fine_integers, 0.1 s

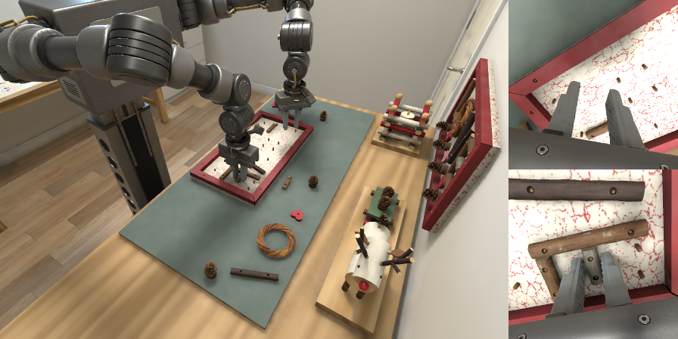R 485 13 38, 0 0 -100, 100 9 0, 19. L 512 266 103, 0 0 -100, -63 -78 0, 29. Base. Camera 886 -456 630, -44 59 -68, 81 59 0
48488,1321,3830,-21164,-23182,25,1866,51152,26614,10257,-29601,10487,-73,2917,0,0,0

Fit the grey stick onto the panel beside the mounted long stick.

48499,1329,3821,-21146,-23165,-7,2967,51151,26607,10264,-29602,10487,-72,2917,-1,0,2
